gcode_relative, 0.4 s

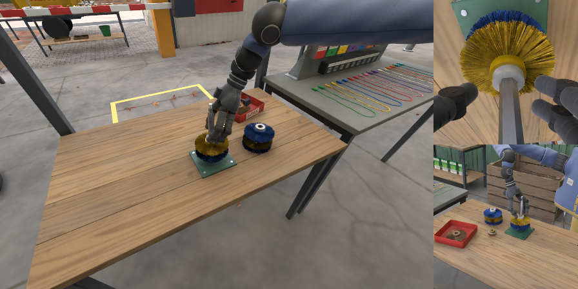R 634 -6 143, -14 43 -89, -98 -21 5, 63, tips 0 -43 176, 15 42 178, -15 42 178. Camera 139 -7 536, 73 -3 -68, -4 -100 0

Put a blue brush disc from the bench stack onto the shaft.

G91 G1 X27.5 Y-64.4 Z8.6 A-0.7 B-0.5 C-0.6 S134.5
M100 (thumb) 0.0 -29.0 0.3
M100 (index) 0.0 31.7 -0.6
M100 (middle) 0.0 31.8 -0.6
